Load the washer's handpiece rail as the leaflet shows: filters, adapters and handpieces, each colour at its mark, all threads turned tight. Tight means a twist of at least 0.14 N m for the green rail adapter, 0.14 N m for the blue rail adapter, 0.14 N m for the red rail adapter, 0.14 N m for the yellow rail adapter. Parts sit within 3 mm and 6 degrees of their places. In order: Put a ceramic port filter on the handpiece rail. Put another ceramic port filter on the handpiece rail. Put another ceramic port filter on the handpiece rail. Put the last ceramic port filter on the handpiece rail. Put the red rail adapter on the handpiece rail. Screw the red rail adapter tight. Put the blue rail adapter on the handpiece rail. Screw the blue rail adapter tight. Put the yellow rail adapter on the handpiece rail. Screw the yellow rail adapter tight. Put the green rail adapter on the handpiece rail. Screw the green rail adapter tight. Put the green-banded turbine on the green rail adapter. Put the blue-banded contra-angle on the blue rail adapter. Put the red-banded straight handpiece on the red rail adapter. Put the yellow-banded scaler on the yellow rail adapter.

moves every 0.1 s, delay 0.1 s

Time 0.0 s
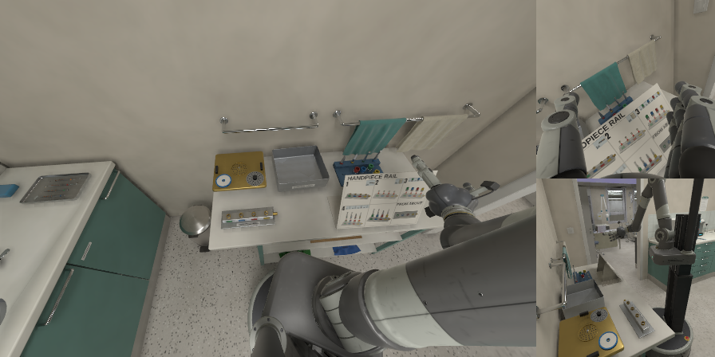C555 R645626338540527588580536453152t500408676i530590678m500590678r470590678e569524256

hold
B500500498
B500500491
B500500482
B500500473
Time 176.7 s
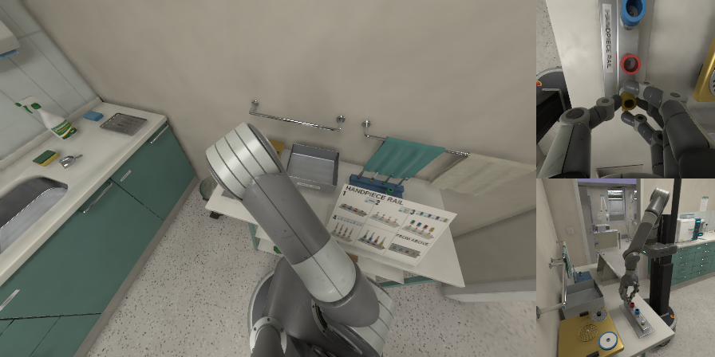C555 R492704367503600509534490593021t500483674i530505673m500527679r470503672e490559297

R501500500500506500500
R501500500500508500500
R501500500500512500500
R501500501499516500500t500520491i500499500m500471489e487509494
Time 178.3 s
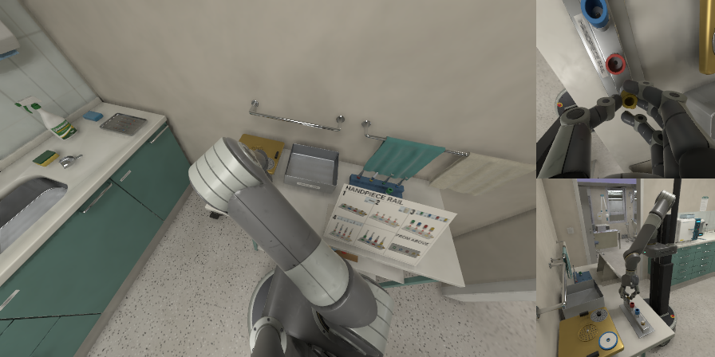C555 R492704367506600507564490576020t500483674i530504673m500527679r470503672e483564294

R498500504500514501500
R498500504500509500500
R498499504500504500500
hold
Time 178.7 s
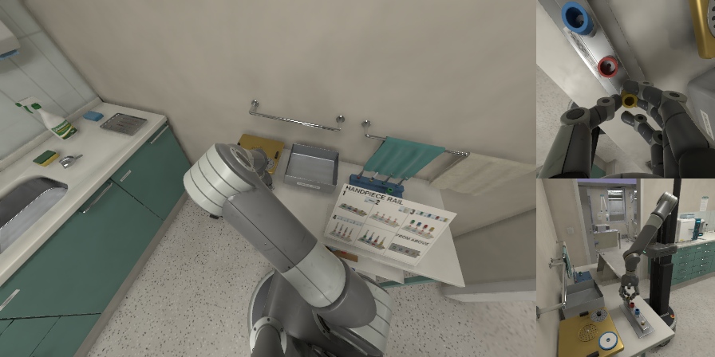C555 R492704367507600505577491563020t500483674i530504673m500527680r470503672e480566294

hold
R498500503501509500500
R498500503501518500500
R498499504500521500500t500519492m500469488r500499500
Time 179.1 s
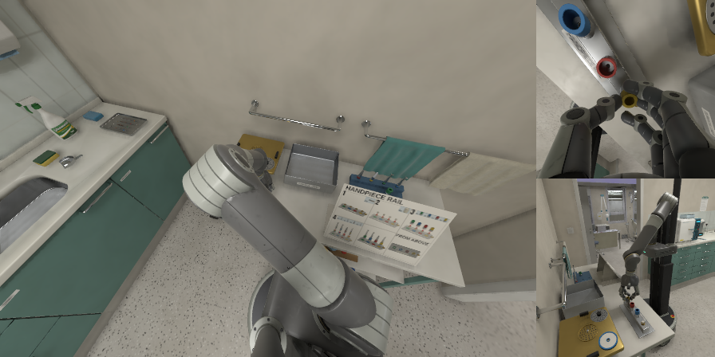C555 R492704367508600505583491556020t500483674i530504673m500527680r470503672e478568292

R499500504500521500500
R500500503500521500500
R500500502500520500500
R500500503501513500500
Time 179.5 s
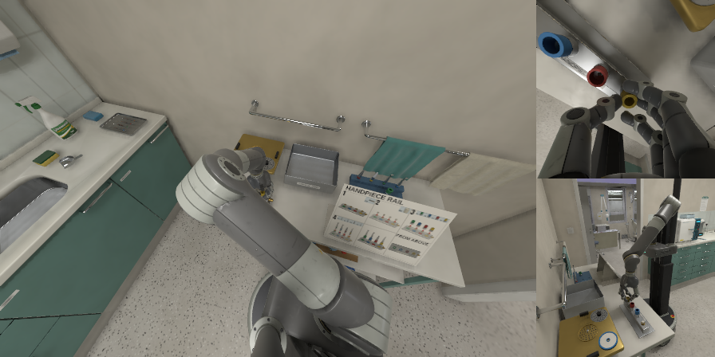C555 R492704368509600502596491528020t500483675i530504673m500526680r470503672e475572292

Rt500517493
hold
hold
R500500501500500500500t500516494m500470488r500501501
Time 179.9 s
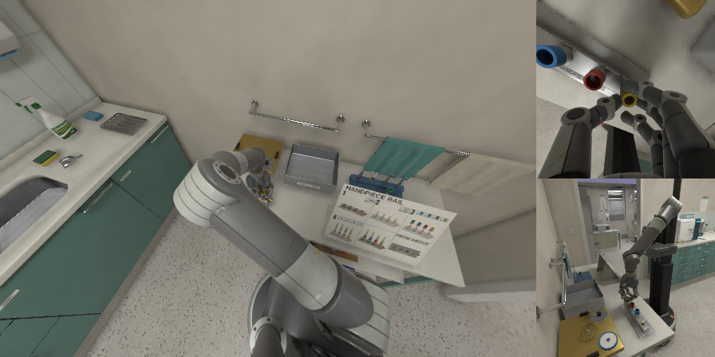C555 R492704367509600502597490521020t500483675i530504673m500526680r470503673e474572291

hold
hold
hold
R500500500
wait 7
Rt500513495m500477491
Rt500505498m500490497
Rt500499500i500501500m500501500r500501500
Rt500498500i500502500m500502500r500502500
Rt500497500i500504500m500503500r500504500
Rt500496500i500505501m500503500r500505501
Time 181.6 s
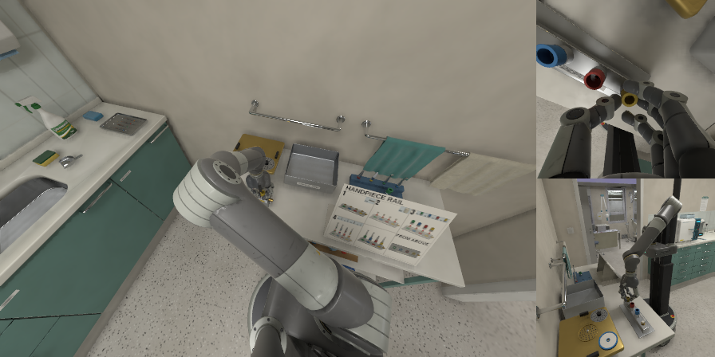C555 R492704367509600502597491521024t500482675i530505673m500529680r470504673e474572290

Rt500489500i500515503m500506499r500516503
Ri500517504m500503499r500517504
Rt500493500i500515503m500498498r500515503
Ri500509502m500494499r500509502
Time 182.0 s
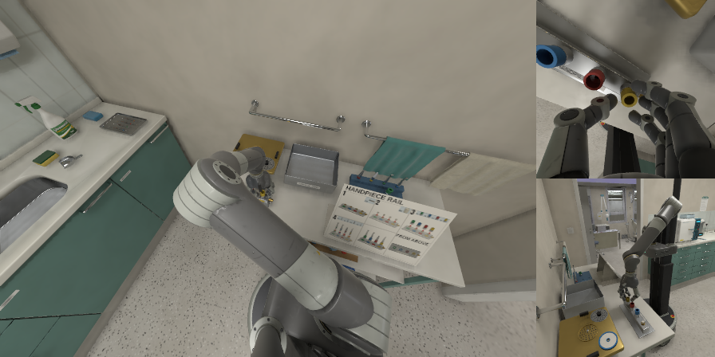C555 R492704367509600502597490521037t500473675i530520676m500533679r470519676e474572290

Ri500505501r500505501
Ri500503501r500503501
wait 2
R501497503t500501500r500499500
R503494505500497500500t500504499i500498499m500497499r500498499
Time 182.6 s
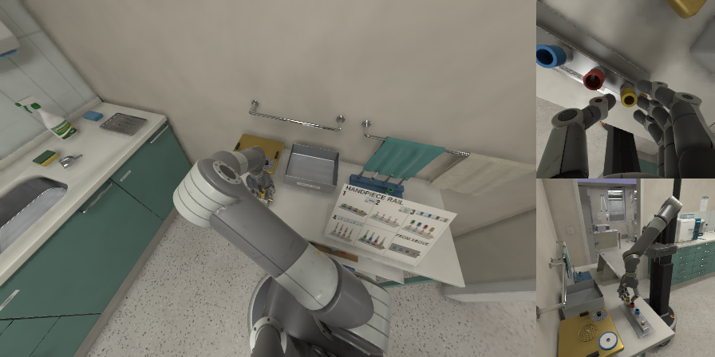C555 R492704367509600502597490521034t500471675i530526678m500528678r470526678e474572291

R503492504500479500500t500507498i500497499m500495499r500496499
R502492500500460500500t500507498i500496499r500496499
R501494499500452501500t500498501i500501501m500500501r500502501
R501498499500450501500m500502501r500503501
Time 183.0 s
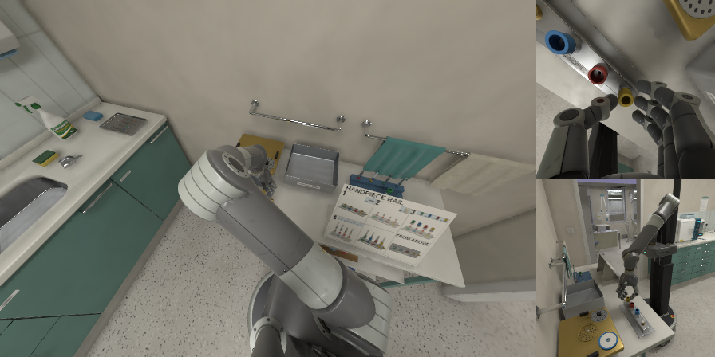C555 R492701368508600505581491558024t500477674i530524677m500524677r470523677e482563293

R501501500500450500500
R501504499500450500500m500501500
R502506499500450500500e530489518
R502506500500454500500e528492517
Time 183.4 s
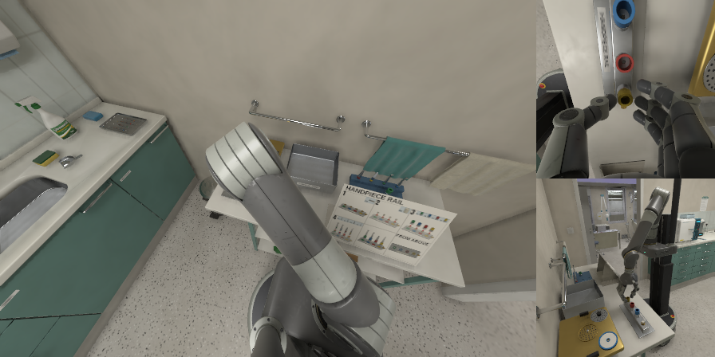C555 R493702368502600509517491598030t500472676i530526678m500526678r470526678e496556300

R501503500500471501500e519495512
R500501500
hold
hold
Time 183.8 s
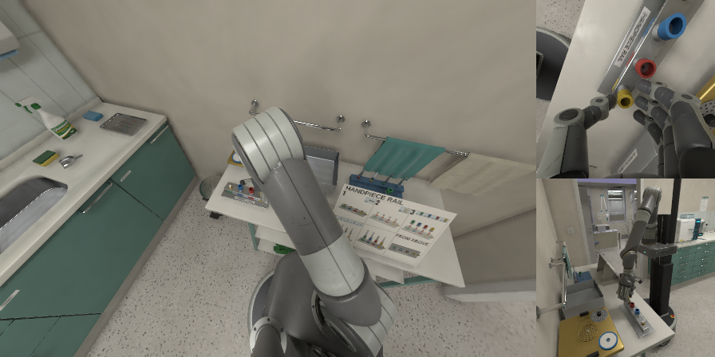C555 R493703368498600509482491598030t500472676i530526678m500526678r470526678e500555303

R502502499t500504500i500496500m500495500r500496500
R502503498t500511500i500488500m500487500r500488500
Rt500511500i500488500r500488500
Rt500501499i500500499m500498498r500500499
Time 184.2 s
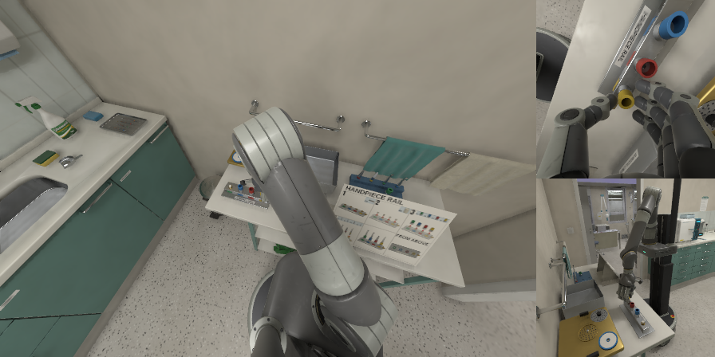C555 R493704368498600509483491598025t500475676i530522678m500523679r470522678e500555303

R500501498500501499500t500509495i500500498m500493496r500500498
Rt500519490i500496496m500487493r500496496
R500501499500502500500t500524489i500490496m500483494r500490496
R501500499500503500500t500521490i500492497m500482494
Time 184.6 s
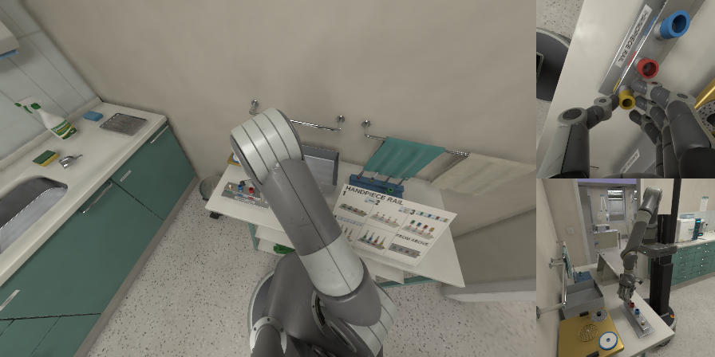C555 R493704367499600509484491598022t500480674i530515675m500525678r470515676e500556303

R500499500500502500500t500521491i500494498m500478493r500493498
R500499500500502500500t500521491i500496499m500476492
hold
Ri500498500m500475492r500498500
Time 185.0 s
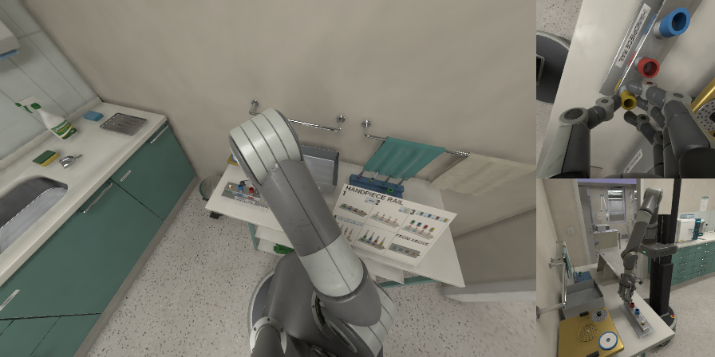C555 R493705367499600509487490599021t500482674i530508673m500526679r470508673e499556303

Ri500498500m500474492r500498500
hold
R500499501500502500500
R500499501500509500500
R499500501499517500500t500522490i500499500m500473491r500499500
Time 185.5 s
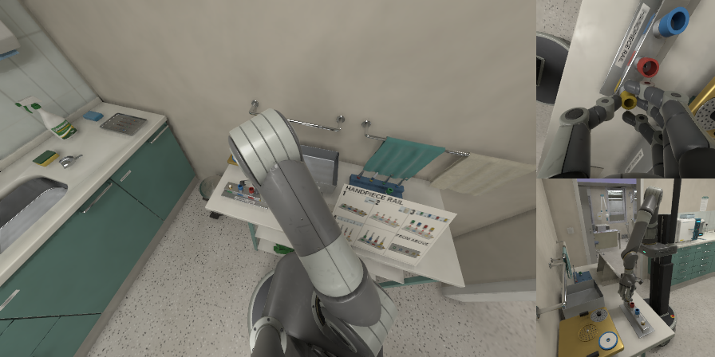C555 R493704367499600510490490599021t500482674i530506673m500526679r470505673e498556302

R499500501499521500500
R498499501500522500500
R499499501500522500500
R499500501500521500500
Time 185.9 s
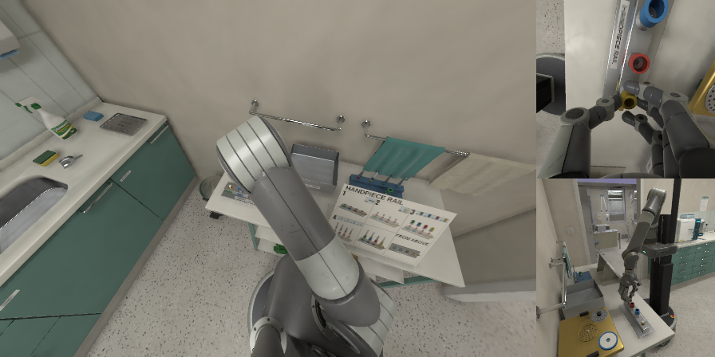C555 R493704367502600509520491598021t500483674i530505673m500527680r470505673e492558299

R497499502500516500500
R497499503500511500500t500520491m500471490
R498499503500509500500
R497499503500508500500
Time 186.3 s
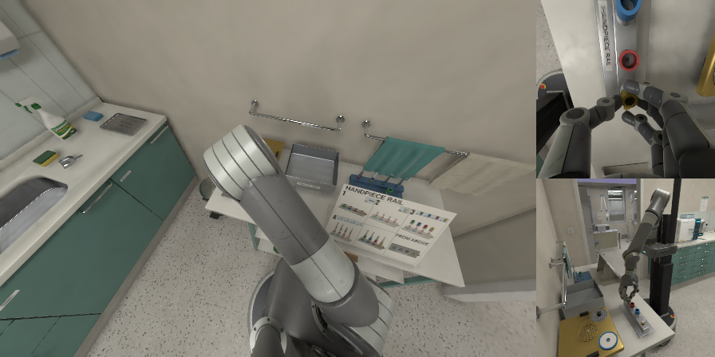C555 R493705367504600508538491592020t500483674i530505673m500527680r470505673e489560298

R497499503501508500500
R497499503501507501500
R498499503500505501500
hold
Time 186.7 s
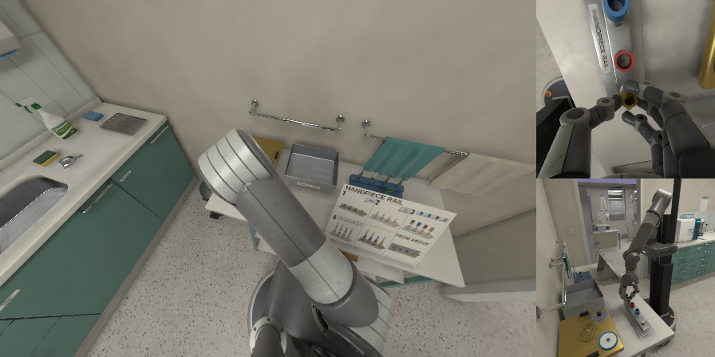C555 R493704367504600508548491587020t500483674i530505673m500527680r470505673e487561297

Rt500521491i500499500m500470489r500499500
hold
R500500500500500500500
hold
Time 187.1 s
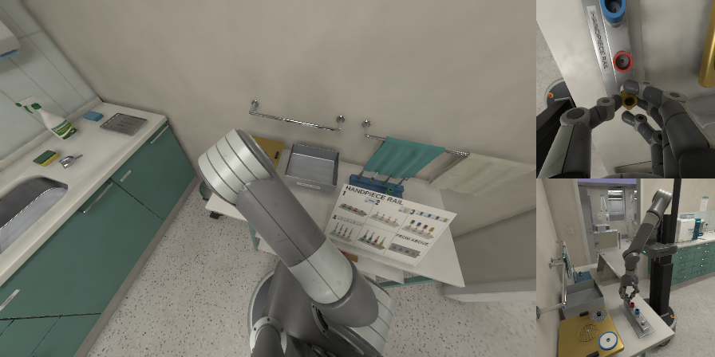C555 R493704367504600508549491587020t500483674i530504673m500527680r470504673e487561297

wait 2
R500500500500500500500
hold
Rt500519491m500468488
hold
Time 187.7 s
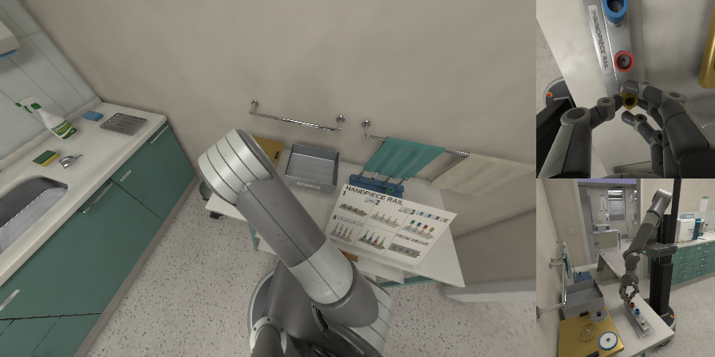C555 R493704367504600508548491587020t500484674i530504673m500527680r470504673e487561296

Rt500518492m500474491
R500500501500501500500t500509497m500485496
R499500503500502500500t500499500m500500501
Rt500498500i500502500m500501500r500502500
Rt500498499i500503500m500503499r500503500
Rt500498499i500505500m500504499r500505500
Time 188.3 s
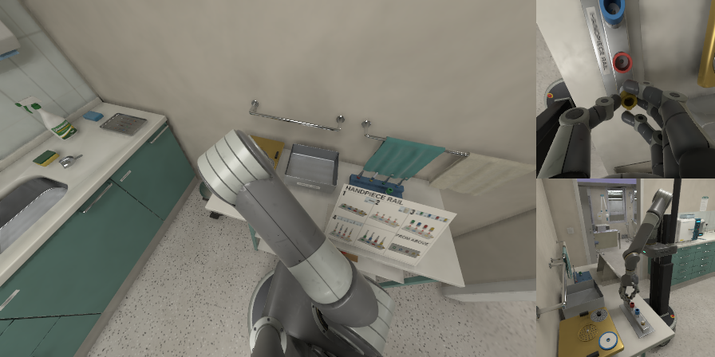C555 R492704367505600508549491587025t500480675i530505673m500529680r470505673e487561296

Rt500492500i500515503m500507499r500515503
Rt500488501i500518504m500503499r500518504
Ri500516504m500498499r500516504
Rt500495501i500510503m500495499r500511503
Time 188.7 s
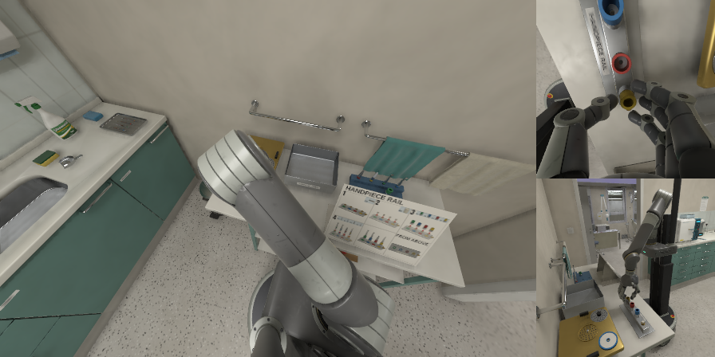C555 R492704367505600508549491586039t500471675i530522676m500533679r470521676e487561296

Ri500506501
Ri500503501m500497499
Rr500502500
Ri500501500
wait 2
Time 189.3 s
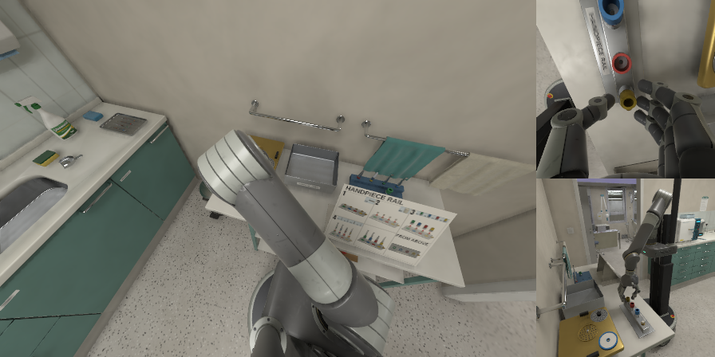C555 R492704367505600508549491586035t500470676i530528678m500528678r470528678e487561296

R501488500t500499500i500501500m500501500r500501500
R505477501500499500500
R516473505500495500500i500501500
R529475509500491500500
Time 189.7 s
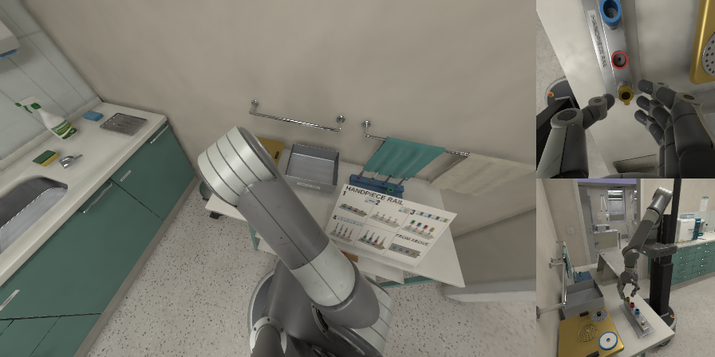C555 R494698368504600508548491587037t500469676i530528678m500529678r470528678e488558295

R542478513500489500500
R550480514500487500500
R553483514499484500500
R554486515499483500500
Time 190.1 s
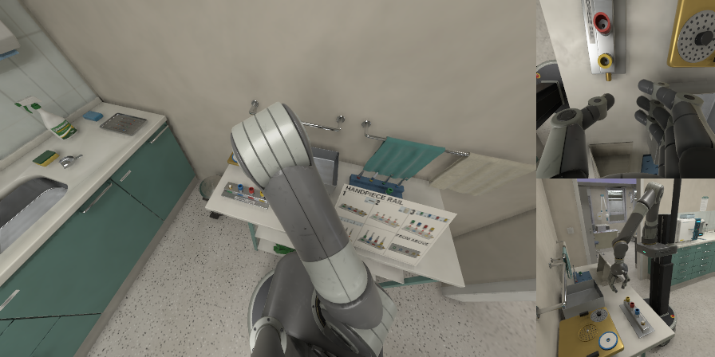C555 R513688373503600509531490595037t500469676i530529678m500529678r470529678e501550297

R555488514500482500500e537492514
R555489513500481500500
R555491512500480500500
R557493513500480500500
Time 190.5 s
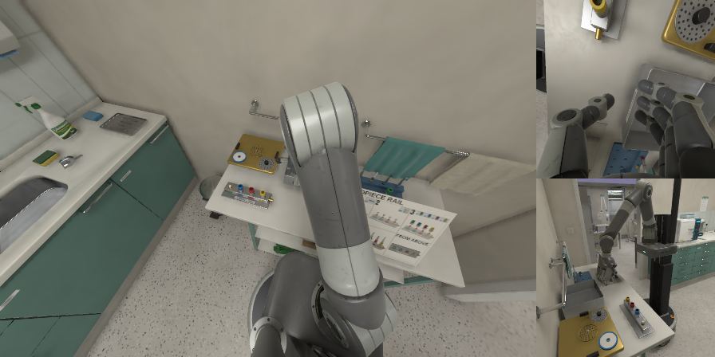C555 R540683380499600509498491600037t500469676i530529678m500529678r470529678e523545305

R557495511500480500500
R557497509500479500500
R557499507500478500500
R558500507501478500500
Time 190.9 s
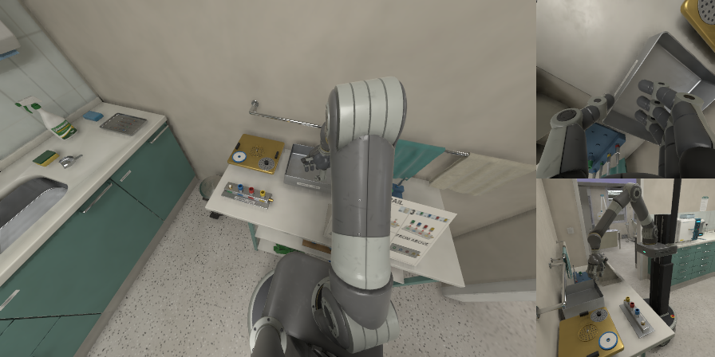C555 R562682384497600508471491595037t500469676i530529678m500529678r470529678e537545309

R558502505501478500500e537509510
R558505503500478500500
R557507500500478500500
R557509498501478500500
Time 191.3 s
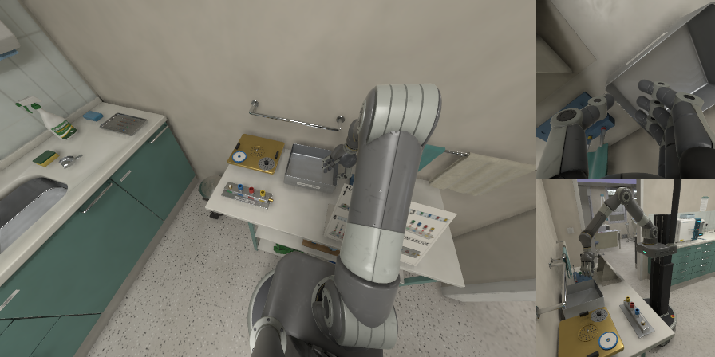C555 R590684386494600507437491577037t500469676i530529678m500529678r470529678e559551315

R557510496501478500500
R556512495500479499500
R556513494500480499500
R555514493501480500500
